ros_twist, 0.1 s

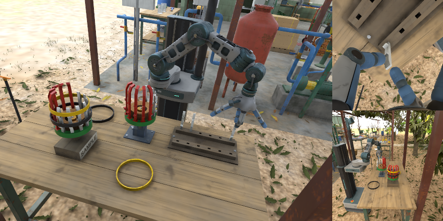R 334 443 146, 0 0 -100, -100 -9 0, 18, tips 0 -18 157, 123 0 138, 0 18 157, -124 0 138. Base. Camera 1211 314 714, -80 -21 -56, -32 94 10

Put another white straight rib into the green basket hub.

twist: {linear: {x: 0.004, y: 0.003, z: -0.014}, angular: {x: 0.00, y: 0.00, z: 0.00}}
gripper: {position: 0.008}
thumb: {thumb_x: 0.000, thumb_y: 0.014, thumb_z: 0.000}
index: {index_x: 0.000, index_y: 0.000, index_z: 0.000}
middle: {middle_x: 0.000, middle_y: -0.012, middle_z: 0.001}
ring: {ring_x: 0.000, ring_y: 0.000, ring_z: 0.000}
cmd_vel: {linear: {x: 0.000, y: 0.000}, angular: {z: 0.00}}
